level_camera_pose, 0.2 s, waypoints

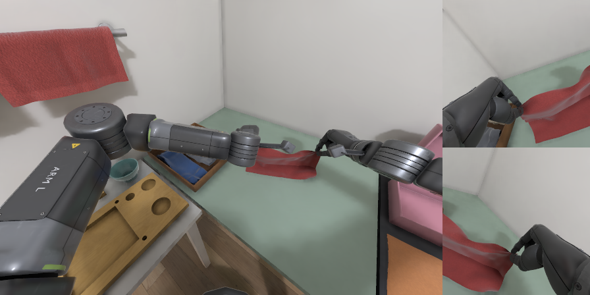R 332 366 382, -9 91 41, 14 -40 91, 0, tips 14 38 124, 17 52 126, 7 45 63, -10 43 56, -22 42 51. L 105 365 416, 18 92 36, -14 38 -91, 0, tips 15 -36 125, 17 -50 125, 7 -45 62, -10 -43 56, -22 -42 51. Base. Head 12 32. Camera 1262, -2 66 75, 100 4 0
R583591346491591541514460591000t500500500i500500500m500500500r500500500l500500500 L526591354518592536486538409000t500500500i500500500m500500500r500500500l500500500 B500500500 E500500

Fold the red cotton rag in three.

R584596350492588547513455588000t503522491i503480491m500499501l501499501 L527596358519589542487545411001t502476491i505522489m500500501 E499499
